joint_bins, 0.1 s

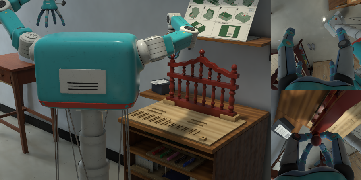R joints 80 49 -55 55 82 -104 -114, 589 -354 304, -2 0 -100, -70 71 2, 31, tips 0 -22 123, 23 0 123, 0 22 123, -23 0 123. L joints 105 70 -65 87 -67 115 -44, 440 312 504, 0 0 -100, 0 -100 0, 126, tips 0 73 123, 73 0 123, 0 -73 123, -73 0 123. Torso joints 496. Base. Camera -1501 -368 746, 95 11 -30, 11 -99 -1

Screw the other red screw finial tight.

128 128 128 127 128 128 128 67 128 128 128 128 128 128 128 129 128 128 128 128 128 128 128 128 128 128 128 255 128 128 128 128 128 128 128 128 128 128 128 128 128 128 128 128
